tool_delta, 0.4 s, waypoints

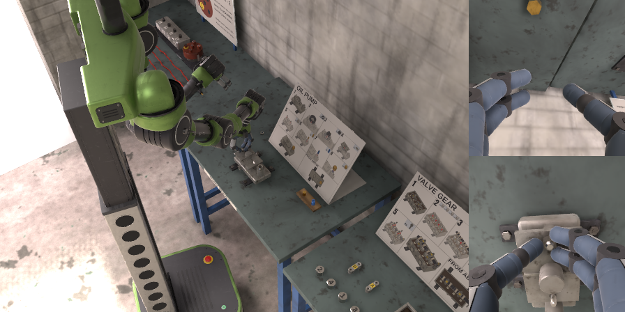R -90 1590 1457, 0 100 0, 83 0 56, 6, tips 0 -12 146, 12 12 147, -12 11 147. L -162 1434 1702, 28 88 38, -69 -8 72, 32, tips 0 25 145, 12 -24 147, -12 -24 147. Base. Camera 2517, -6 75 66, 100 8 0

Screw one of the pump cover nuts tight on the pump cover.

R497499502500500503494t500503499i500497500m500497499 L500500499500500500501t500500500i500501500m500500500 B500500500
